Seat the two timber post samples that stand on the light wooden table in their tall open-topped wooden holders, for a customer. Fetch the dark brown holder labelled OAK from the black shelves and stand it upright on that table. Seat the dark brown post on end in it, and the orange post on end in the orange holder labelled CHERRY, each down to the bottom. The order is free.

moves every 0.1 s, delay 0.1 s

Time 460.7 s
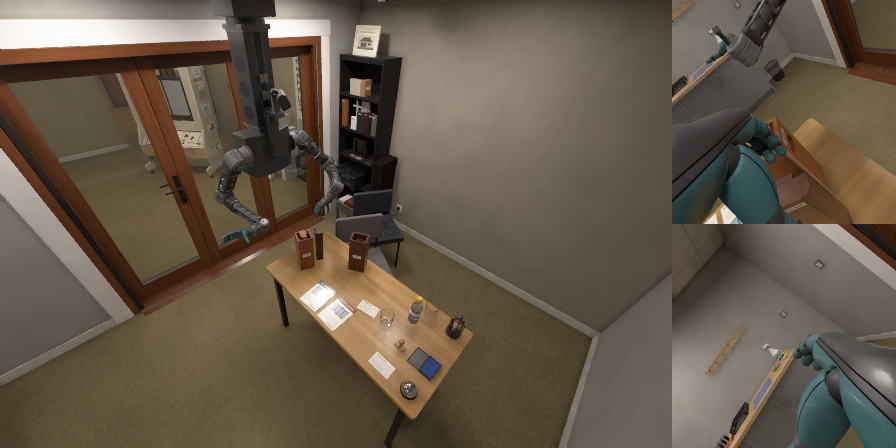C539 R350763534488498401401500512096t515469611i521624612m504624613r487625609e311739625 L475777625500600500588500547078t515499624i521407625m504407625r488406622e485729721

B500493465
B500495473
B500497481
B500498490
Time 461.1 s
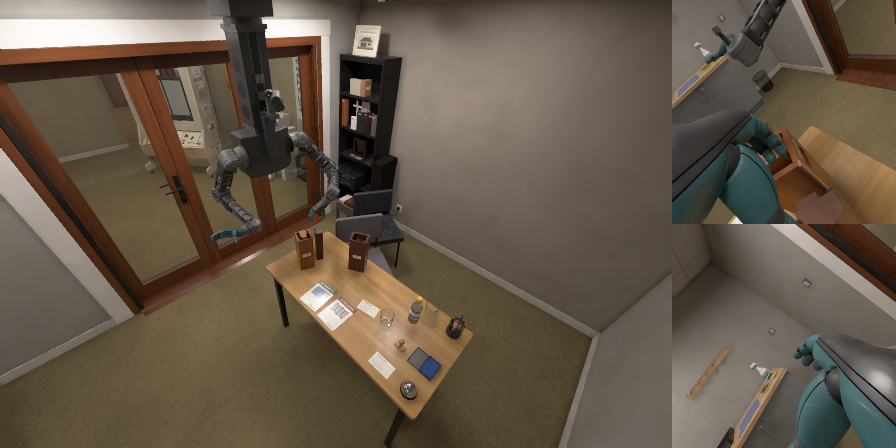C539 R335763536478498402402500522096t515469611i521624612m504624613r487625609e305739631 L469777614500600500593500538078t515499624i521407625m504407625r488406622e488729708

hold
hold
hold
hold
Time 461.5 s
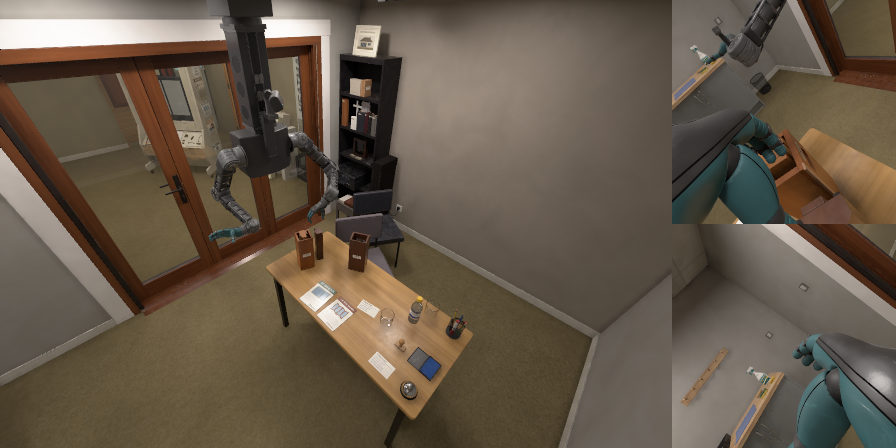C539 R332763537476498403403500524096t515469611i521624612m504624613r487625609e305739632 L468777612500600500593500536078t515499624i521407625m504407625r488406622e489729706

hold
L503512500
L506525501500499500500
L507534501
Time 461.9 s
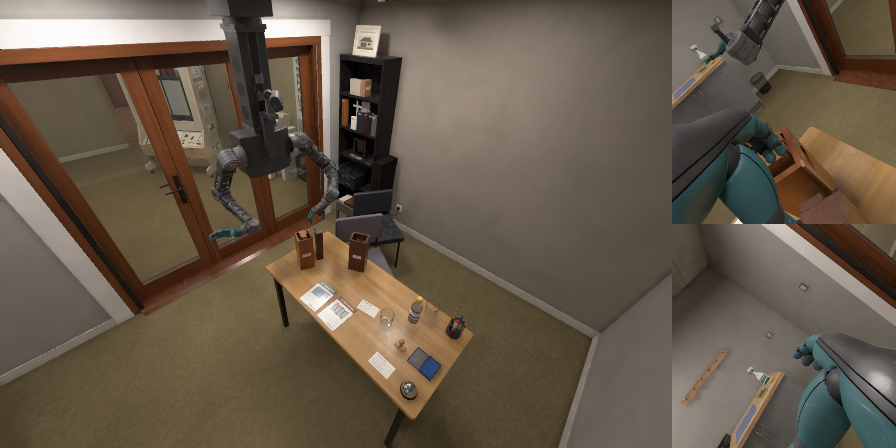C539 R332763537476498403403500524096t515469611i521624612m504624613r487625609e305739632 L468780612500600500593500536078t515499624i521407625m504407625r488406622e488730706

L508535501
L507532500
L504527500
L502523500500499499500
